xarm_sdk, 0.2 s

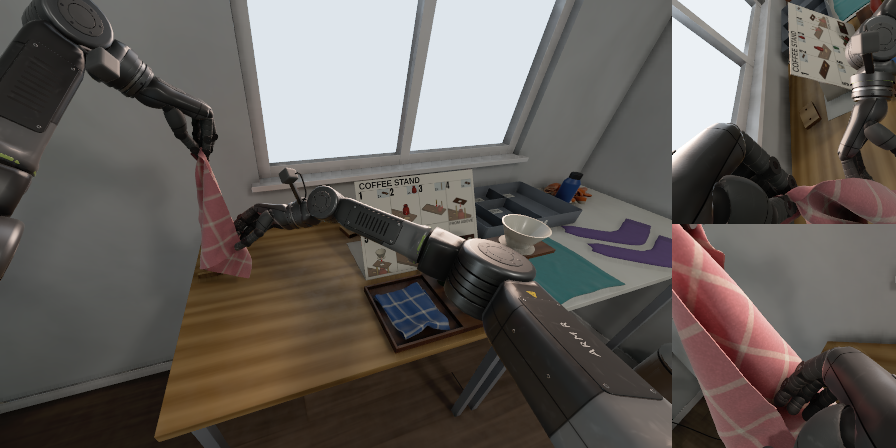R 603 138 1012, -34 80 -50, 92 39 0, 36, tips 15 21 124, 21 72 125, 4 73 126, -13 74 122, -28 75 109. L 648 177 1189, 13 2 -99, -47 88 -4, 0, tips 13 -46 124, 23 -49 125, 2 -49 126, -13 -46 122, -28 -48 110. Base. Camera 128 -12 1352, 82 -13 -55, -14 -99 1
right.set_servo_cartesian([603.5, 137.5, 1012.2, -179.7, -59.9, 112.6])
right.set_gripper_position(320)
right.move_thumb(14.6, 21.4, 124.4)
right.move_index(20.9, 72.1, 125.3)
right.move_middle(4.0, 72.9, 125.5)
right.move_ring(-12.7, 73.7, 121.7)
right.move_little(-27.8, 75.3, 109.0)
left.set_servo_cartesian([648.0, 177.0, 1188.6, -177.5, 7.3, -151.3])
left.set_gripper_position(0)
left.move_thumb(12.8, -45.7, 123.5)
left.move_index(22.5, -49.2, 125.3)
left.move_middle(2.0, -48.9, 126.1)
left.move_ring(-12.7, -46.5, 122.1)
left.move_little(-27.6, -48.5, 109.6)
base.move(0.0, 0.0, 0.0)

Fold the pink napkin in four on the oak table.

right.set_servo_cartesian([599.6, 144.1, 1006.8, -179.8, -59.9, 112.6])
right.set_gripper_position(327)
right.move_thumb(14.6, 20.6, 124.5)
right.move_index(20.8, 72.4, 125.9)
right.move_middle(4.0, 73.1, 125.7)
right.move_ring(-12.7, 73.5, 121.7)
right.move_little(-27.7, 75.8, 109.0)
left.set_servo_cartesian([648.1, 177.0, 1188.5, -177.6, 7.4, -151.4])
left.move_thumb(18.5, -71.6, 110.5)
left.move_index(19.1, -32.9, 118.2)
left.move_middle(4.8, -38.8, 120.7)
left.move_ring(-12.7, -46.4, 122.1)
left.move_little(-27.5, -48.5, 109.6)
